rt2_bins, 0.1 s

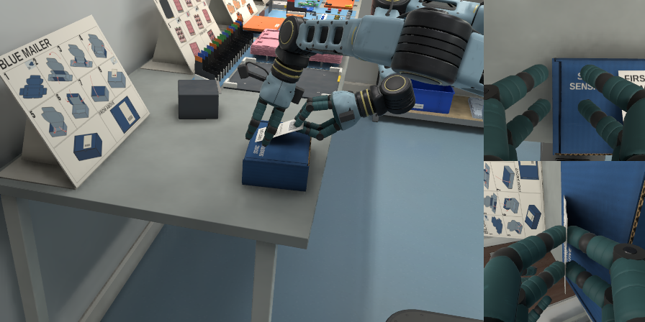R 515 -15 107, 91 5 -40, -40 -2 -92, 0, tips 19 -4 131, 19 7 130, -19 6 130, -19 -5 129. L 592 101 124, 31 1 -95, 5 -100 0, 27, tips 19 21 131, 19 -22 131, -19 -21 131, -19 21 131. Base. Camera 445 1103 592, 16 -87 -47, -98 -20 4

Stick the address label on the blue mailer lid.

0 127 128 125 128 128 128 255 128 128 128 128 128 128 128 129 128 128 128 128 128 128 128 128 128 128 194 128 128 128 128 128 128 128 128 128 128 128 128 128 128 128
